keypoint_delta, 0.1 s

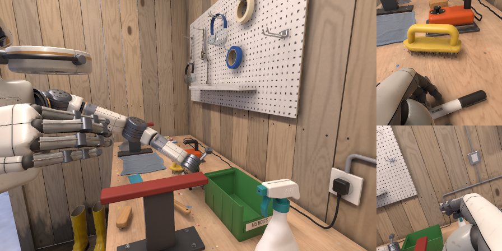R -185 76 295, 28 41 87, 93 -35 -14, 96, tips 15 -12 123, 21 106 124, 4 106 125, -13 107 122, -28 104 102. L 42 448 833, 42 87 27, 55 -1 -84, 26, tips 15 -18 124, 15 -75 125, 6 -43 75, -10 -40 66, -21 -39 59. Camera 1342, 0 20 98, 100 2 0

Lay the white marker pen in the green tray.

R500500500 L500500500498500504503500497t500495500i500505500m500500501r501500500l501500500
